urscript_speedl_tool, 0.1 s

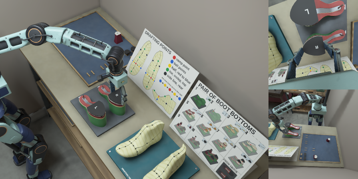R -73 1188 938, 1 100 1, -60 0 80, 87. Base. Camera 1323, 1 77 64, 100 -1 0

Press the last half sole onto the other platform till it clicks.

speedl(in_tool([-0.006, 0.001, 0.012, 0.00, 0.00, 0.00]), a=5)
rq_move(118)
set_base([0.000, 0.000, 0.00])
